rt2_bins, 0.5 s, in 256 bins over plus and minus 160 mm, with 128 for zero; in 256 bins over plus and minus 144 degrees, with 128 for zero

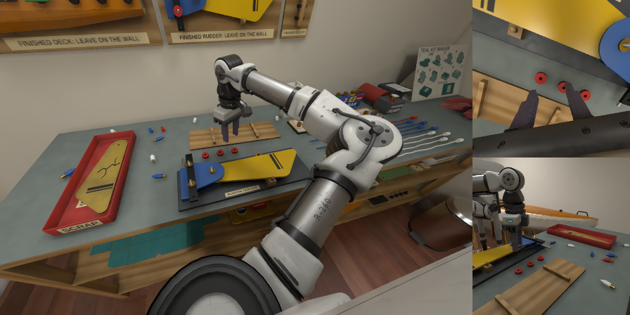R 716 -141 109, 0 0 -100, -55 83 0, 44. Base. Camera 248 -23 474, 68 -20 -71, -29 -96 0

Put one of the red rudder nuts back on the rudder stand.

0 139 115 84 128 128 108 154 128 128 128
